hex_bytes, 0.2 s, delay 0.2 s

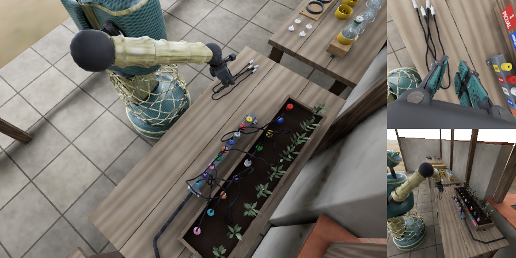R 120 974 695, 38 92 7, 19 0 -98, 26. Camera 1100, -5 91 41, 100 5 0

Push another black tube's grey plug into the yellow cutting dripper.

75D6E08D58B679A59AC3B
